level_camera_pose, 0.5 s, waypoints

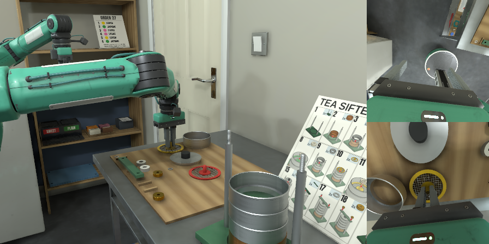R -58 384 1110, 0 100 0, -86 0 -51, 10. L -475 145 1246, 0 100 0, 51 0 -86, 110. Base. Camera 419, -1 26 97, 100 2 0
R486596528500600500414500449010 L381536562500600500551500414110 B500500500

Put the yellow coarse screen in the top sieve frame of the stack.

R489573520501600500413501451000
